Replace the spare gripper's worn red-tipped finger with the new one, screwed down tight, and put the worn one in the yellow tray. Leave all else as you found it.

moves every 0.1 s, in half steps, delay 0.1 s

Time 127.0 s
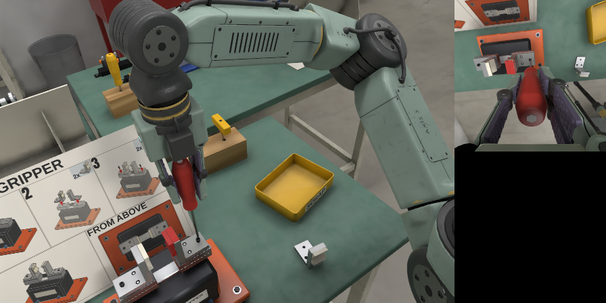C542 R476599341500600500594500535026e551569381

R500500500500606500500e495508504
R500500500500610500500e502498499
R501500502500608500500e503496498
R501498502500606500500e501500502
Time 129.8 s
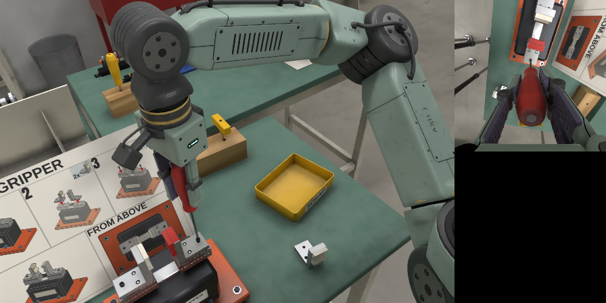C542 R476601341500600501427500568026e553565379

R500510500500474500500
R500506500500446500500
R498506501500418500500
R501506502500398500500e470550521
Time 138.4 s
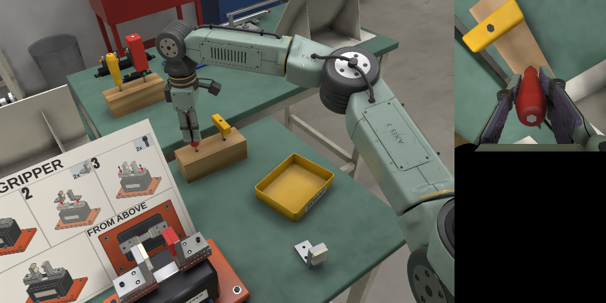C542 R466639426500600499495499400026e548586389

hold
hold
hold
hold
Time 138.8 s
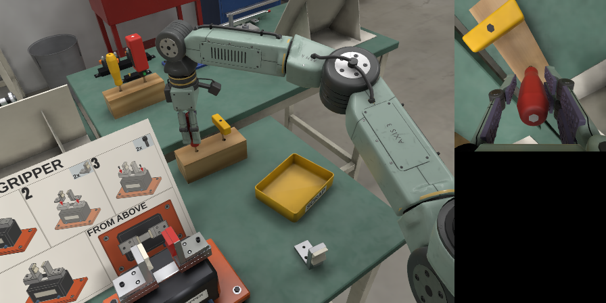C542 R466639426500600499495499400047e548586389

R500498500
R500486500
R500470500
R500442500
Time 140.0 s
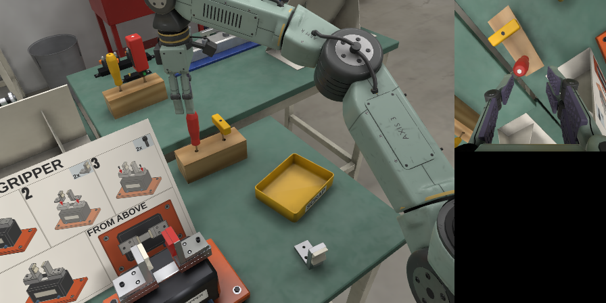C542 R467612421500600500492500400050e545574383

R515498394499534498468e551508516
R516500388497538500500e543506512
R516500381497544500500e535502508
R516500381497548500500e525502506
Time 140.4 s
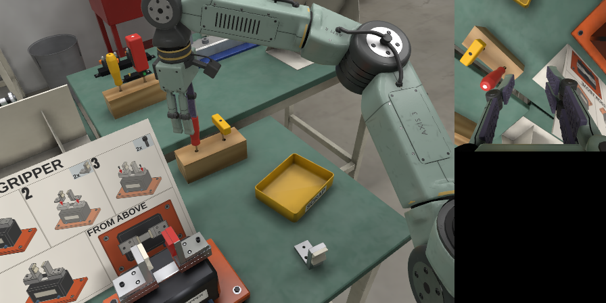C542 R470611400500600501469500405045e556574385

R516500381497548500500e514506504
R517502382497546500500e504504502
R517502380497548500500e496504501
R516500378499546498500e487502500
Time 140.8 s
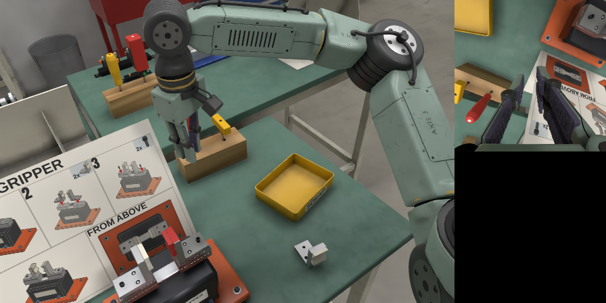C542 R473611375499600501439500421018e560574386

R515500384497540500500e476504499
R514502395497532500500
R511506410497524500500e475498494
R506516437497516500500e470518504
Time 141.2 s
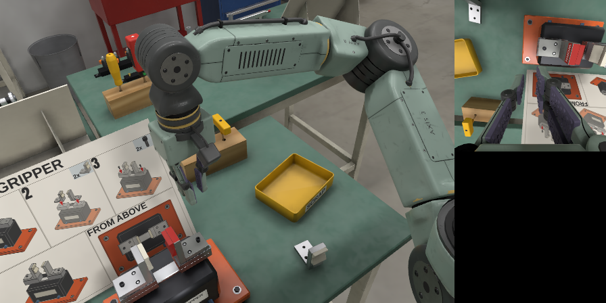C542 R477612350499600501418500442018e557573385

R502530458497508500500e476526509
R498546478
R496556488
R495550497499500498500
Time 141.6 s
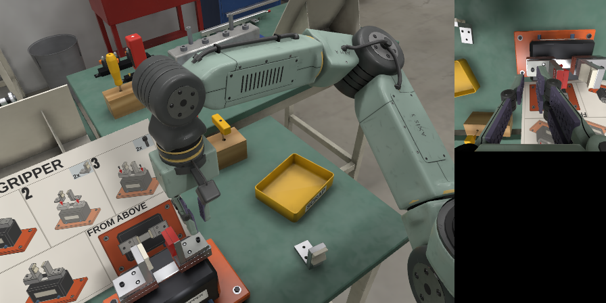C542 R478618340500600500414500449018e553577386

R496536498
R499516498
hold
hold
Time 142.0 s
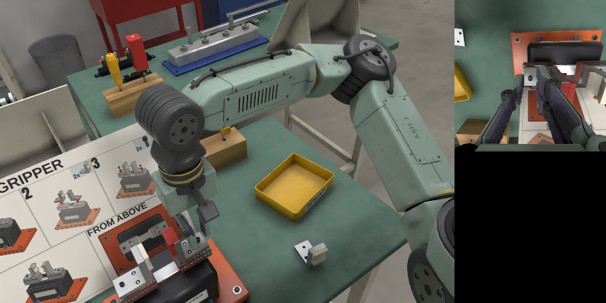C542 R477625340500600500414500448018e551580388

R500512503
R500524503
R500528500
R500522500
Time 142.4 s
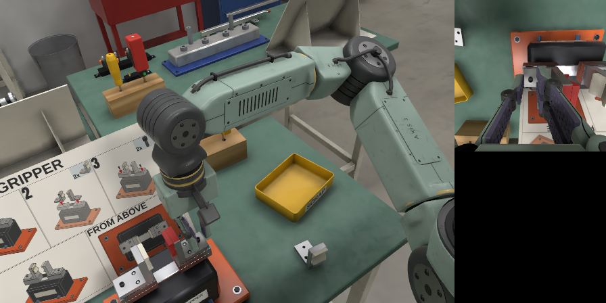C542 R477628340500600500414500449018e552582388

R500514500
hold
hold
R500498500500500500482
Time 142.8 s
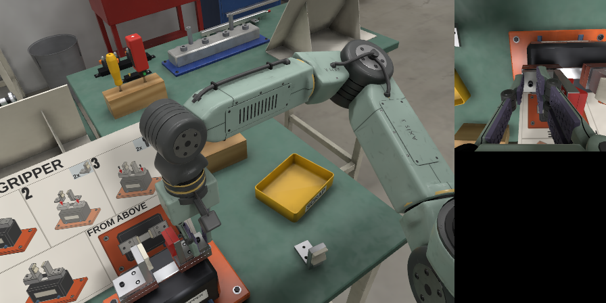C542 R477631340500600500414500449018e551583389

hold
R500500500
hold
hold
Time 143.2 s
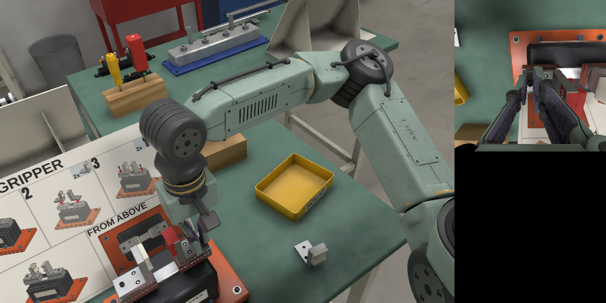C542 R477631340500600500414500449007e551583389

hold
hold
hold
R503500500500476500500e501504502
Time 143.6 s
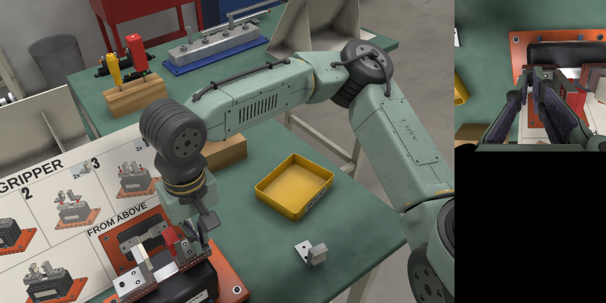C542 R477631340500600500414500449007e551583389

R504500502500448500500
R505500503500424500500
R504500505500408500500e489540511
R504500505500400500500e497520505
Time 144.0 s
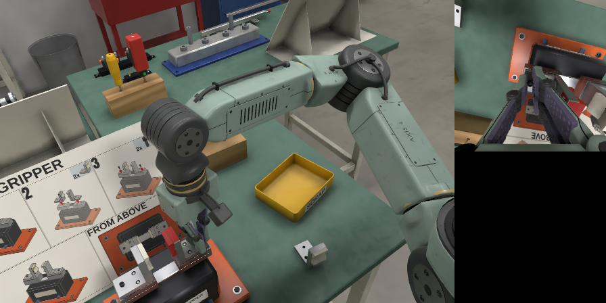C542 R477631340500600500436500423006e551587390

R502500506500400500500e501506502
R502500506502402499500e506496501
R501500507502402499500e502494499
R499500506502400499500e498504501
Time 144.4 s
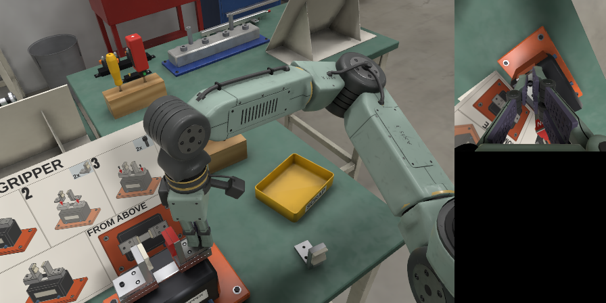C542 R477631341500600500504500400006e551590391

R499500506500400500500e500500500
R499500506500402500500e498506501
R497500505502400499500e499496498
R497500505502402499500e497500500
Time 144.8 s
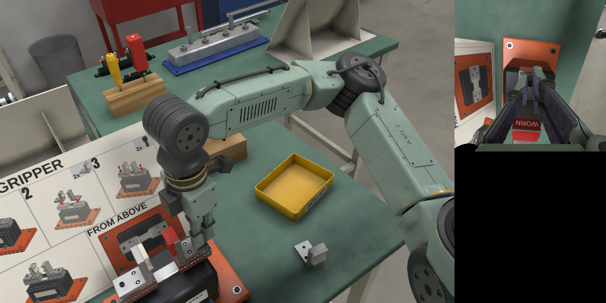C542 R477631342500600499571500429006e551590391

R495500504500402500500e500490497
R497500502500402500500e496498498
R496500501501402502500e499496498
R496500501501400502500e496500498
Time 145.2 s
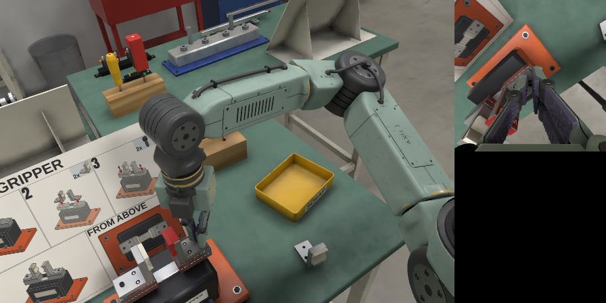C542 R476631343500600500600500495006e550590391

R496500501500402500500e493508501
R496500498500402500500e496496498
R496500498500400500500e494502499
R498500497501400502500e498494497
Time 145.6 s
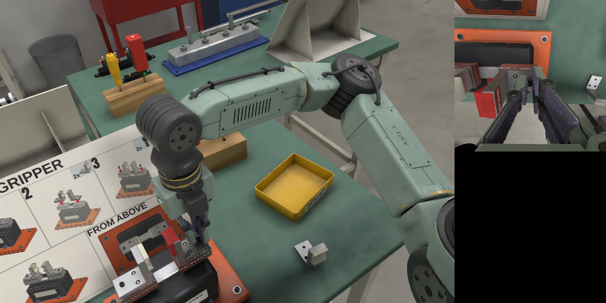C542 R475631342500600500577500563006e549590391

R498502497500402500500e496500498
R498500497500416500500
R499500498500436500500
R499500498500464500500e494510502
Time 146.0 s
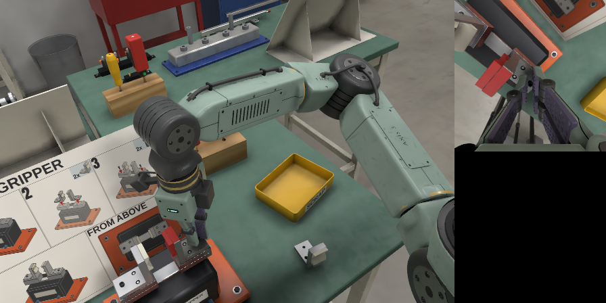C542 R474631341500600500519500598006e547591390

R500496500500488500500
R500494500
R500494500
R500496500
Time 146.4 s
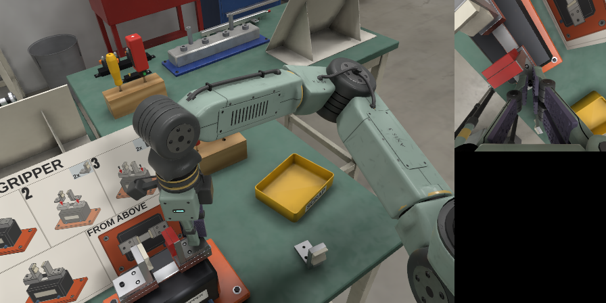C542 R474630341500600500503500600006e547592391

hold
hold
hold
R500488500
R500474500
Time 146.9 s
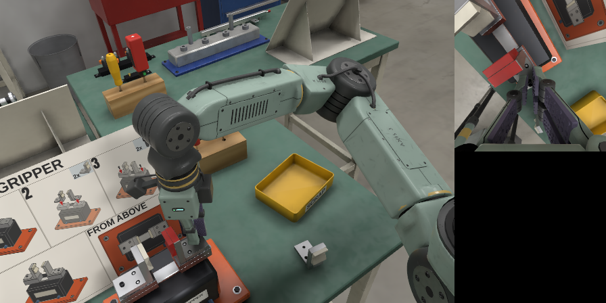C542 R474630341500600500503500600006e547592391

R500452500
R500432500e497464487
R500420500e496454482
R500420500e494458482
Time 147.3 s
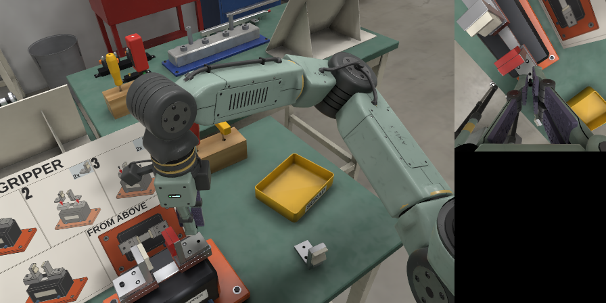C542 R474620341500600500503500600006e546587389

R500440500e494470487
R499464498
R500484500
hold
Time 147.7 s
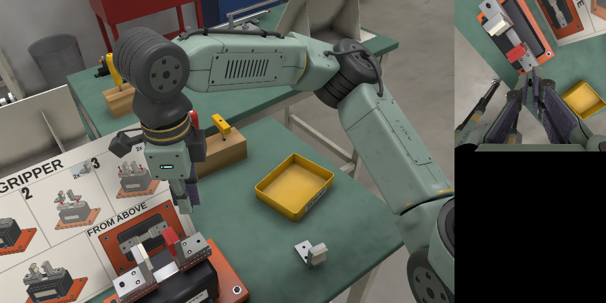C542 R474607341500600500503500600006e545581386

hold
R500500500
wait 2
B495500500
B484500500
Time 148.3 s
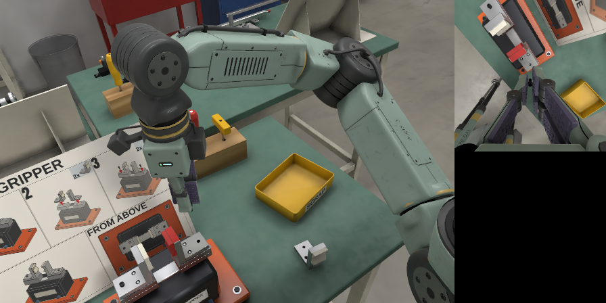C542 R474606341500600500503500600006e545580386

B468500500
B454500500
B447500500
R500500500501500502500 B447500500
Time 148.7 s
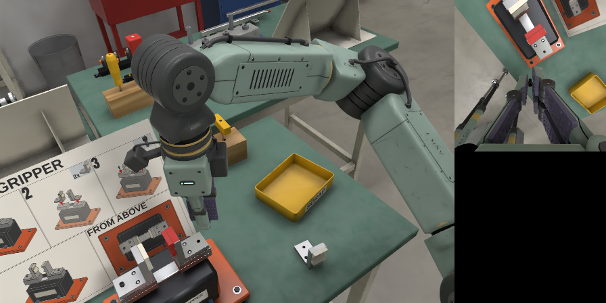C542 R484606330500600500503500600006e553580377

B454500500
B466500500
B483500500
hold
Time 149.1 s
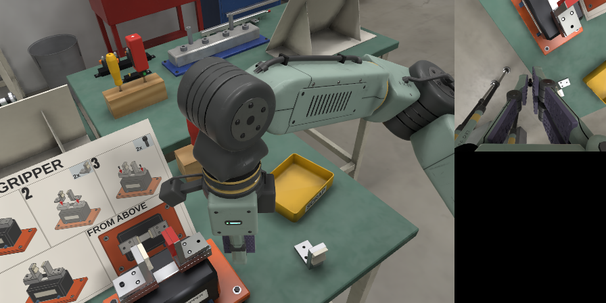C542 R497606316499600500503500600006e566580362

R495504504499500498500
R498502501
hold
hold
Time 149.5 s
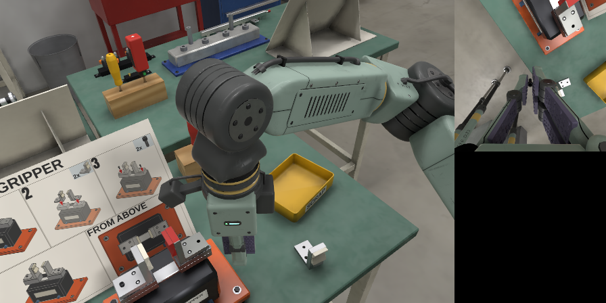C542 R496606317500600500503500600006e566580361

hold
R506504508500506500500
R515508516500514500500
R526516530500530500500
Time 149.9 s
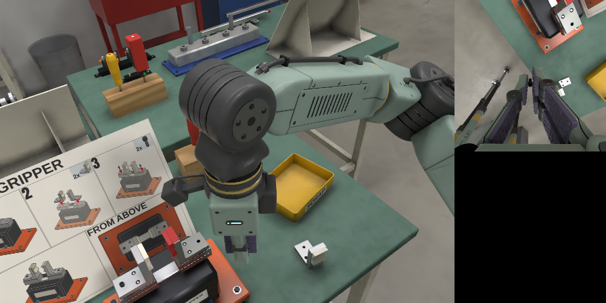C542 R497607318500600500506500600006e567581362

R536524543500546500500e559504517
R544530552500566500500e578498515
R547532557500580500500e585494512
R545530554498586501500e583492506
